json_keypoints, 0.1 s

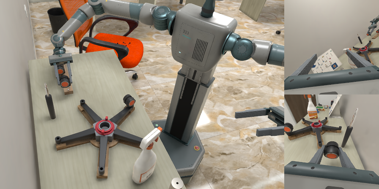R 574 -539 135, 50 67 -55, 78 -63 -6, 56. L 562 404 466, 68 -73 -7, -69 -60 -41, 128. Base. Camera 1264 358 1092, -64 -35 -68, -56 82 9
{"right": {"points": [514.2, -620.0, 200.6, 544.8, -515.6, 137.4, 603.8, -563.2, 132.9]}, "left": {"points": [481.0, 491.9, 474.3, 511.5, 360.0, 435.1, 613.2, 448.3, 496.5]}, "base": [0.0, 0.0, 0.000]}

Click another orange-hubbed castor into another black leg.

{"right": {"points": [544.8, -552.7, 206.4, 585.1, -453.5, 143.0, 634.1, -497.6, 139.6]}, "left": {"points": [481.0, 491.8, 474.2, 511.6, 359.9, 435.1, 613.2, 448.2, 496.6]}}
